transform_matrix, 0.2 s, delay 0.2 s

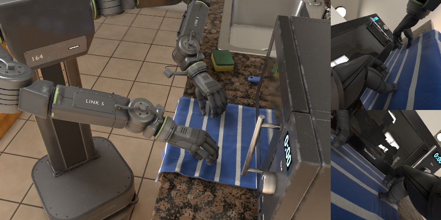R 650 180 931, 37 33 -87, 65 57 50, 24, tips 13 23 104, 18 59 105, 3 59 105, -10 59 102, -23 60 91. L 534 290 934, 43 -3 -90, -90 4 -43, 31, tips 19 -15 105, 18 -59 105, 3 -58 105, -11 -59 102, -23 -61 92. Camera 1014 -197 1545, -61 42 -67, 55 83 2
right matrix: -0.658 0.654 0.374 0.650 0.753 0.572 0.325 0.180 -0.001 0.496 -0.868 0.931; gripper: 0.024; thumb: 0.013 0.023 0.104; index: 0.018 0.059 0.105; middle: 0.003 0.059 0.105; ring: -0.010 0.059 0.102; little: -0.023 0.060 0.091
left matrix: -0.049 -0.901 0.432 0.534 -0.999 0.039 -0.031 0.290 0.011 -0.433 -0.901 0.934; gripper: 0.031; thumb: 0.019 -0.015 0.105; index: 0.018 -0.059 0.105; middle: 0.003 -0.058 0.105; ring: -0.011 -0.059 0.102; little: -0.023 -0.061 0.092

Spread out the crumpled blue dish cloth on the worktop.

right matrix: -0.656 0.652 0.379 0.672 0.755 0.569 0.326 0.202 -0.003 0.500 -0.866 0.926; gripper: 0.034; thumb: 0.013 0.012 0.105; little: -0.023 0.061 0.091
left matrix: -0.014 -0.898 0.439 0.551 -1.000 0.012 -0.008 0.309 0.002 -0.439 -0.898 0.925; gripper: 0.037; thumb: 0.005 -0.009 0.104; little: -0.023 -0.060 0.092
